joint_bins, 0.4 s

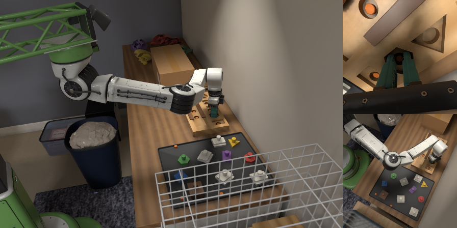R joints 38 76 -98 83 76 -81 96, 929 -20 39, 0 0 -100, 75 66 0, 17. Torso joints 419. Base. Camera 213 -928 852, 38 73 -57, 86 -50 -7

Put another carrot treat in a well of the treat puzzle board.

139 135 134 147 132 118 129 45 128 128 128 128
